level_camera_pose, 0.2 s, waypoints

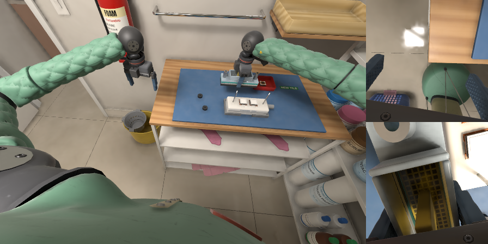R 296 559 653, 1 100 0, -9 0 -100, 58. L -185 497 551, 0 100 0, 96 0 -29, 110. Base. Camera 694, 0 82 57, 100 0 0
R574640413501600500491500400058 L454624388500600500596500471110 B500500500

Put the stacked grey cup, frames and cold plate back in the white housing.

R578631407500600499491499400047
